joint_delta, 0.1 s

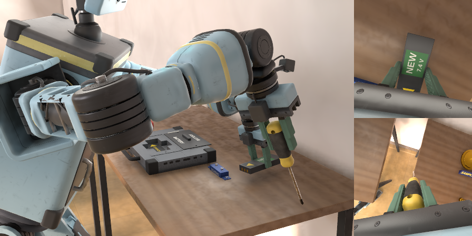R joints 129 56 -90 106 -89 81 -4, 543 -272 283, 34 12 -93, 78 -60 20, 33. L joints 89 34 -74 92 -121 88 90, 566 194 54, 19 6 -98, 58 -81 7, 52. Torso joints 434. Base. Camera 387 -1105 584, -6 96 -28, 100 5 -5

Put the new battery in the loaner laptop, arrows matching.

R500500500501500500500467 L501527496569529480374490 B500500500
